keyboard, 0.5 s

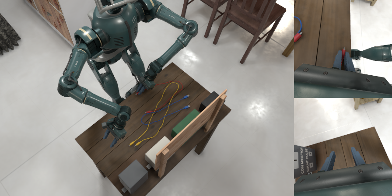R -199 1318 492, -45 81 -38, -65 0 76, 50. L -46 1427 862, -49 81 -33, -55 0 83, 10. Base. Camera 2246, 0 87 50, 100 0 0

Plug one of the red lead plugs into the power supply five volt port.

L> d36 r49 s4 q11 x10
